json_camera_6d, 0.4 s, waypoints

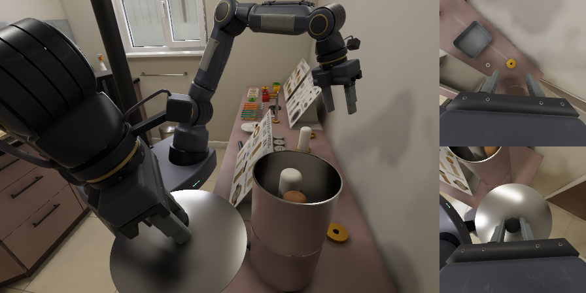R -58 104 300, 40 70 59, 36 47 -81, 31. L 333 -106 596, 36 87 35, 35 22 -91, 58. Base. Camera 1445, -5 -85 -52
{"right": {"position": [-0.058, 0.104, 0.300], "rotation": [0.843, -0.533, 0.065, 0.360, 0.471, -0.806], "gripper": 0.031}, "left": {"position": [0.333, -0.106, 0.596], "rotation": [0.865, -0.447, 0.228, 0.354, 0.223, -0.908], "gripper": 0.058}, "base": [0.000, 0.000, 0.000]}

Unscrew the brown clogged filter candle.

{"right": {"position": [-0.058, 0.104, 0.300], "rotation": [0.844, -0.533, 0.065, 0.360, 0.470, -0.806], "gripper": 0.000}, "left": {"position": [0.325, -0.100, 0.590], "rotation": [0.894, -0.180, -0.411, -0.293, 0.459, -0.839], "gripper": 0.058}, "base": [0.000, 0.000, 0.000]}
